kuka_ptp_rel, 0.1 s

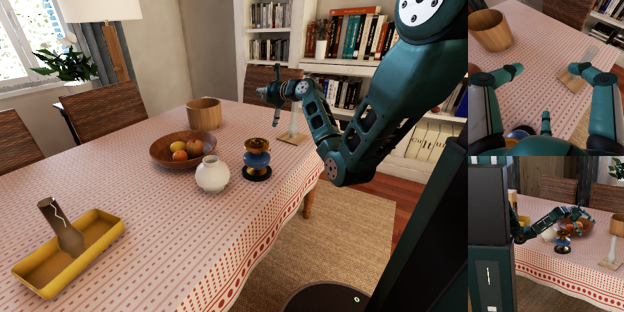R joints 71 14 110 38 -50 101, 298 -528 1003, 19 -82 -54, -90 7 -42, 112, tips 0 -50 152, 43 25 153, -80 46 150. Torso joints 665. Base. Camera 300 371 1296, 16 -84 -52, -99 -15 -6

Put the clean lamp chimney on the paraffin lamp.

PTP_REL {A1 1.77, A2 0.55, A3 -2.38, A4 0.64, A5 1.56, A6 -1.67}
GRIP(111.7)
